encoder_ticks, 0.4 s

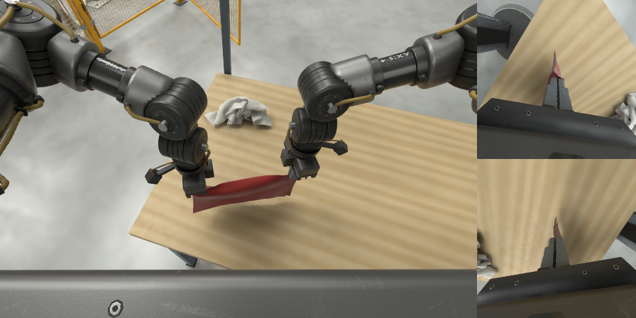R joints 92 21 -114 116 -68 -8 83, 428 -153 177, 0 0 -100, -98 -18 0, 2. L joints 91 12 -113 122 -69 -10 118, 382 102 181, 0 0 -100, 98 18 0, 2. Torso joints 869. Base. Head 0 58. Camera 119 -1 750, 53 0 -85, 0 -100 0
3092,2281,750,3366,1272,1953,2991,2,3089,2185,757,3431,1262,1929,3388,2,869,0,0,2048,2047,2708

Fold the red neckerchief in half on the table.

3105,2325,739,3366,1281,1959,2847,0,3089,2100,766,3445,1252,1926,3585,0,863,0,0,2048,2047,2708
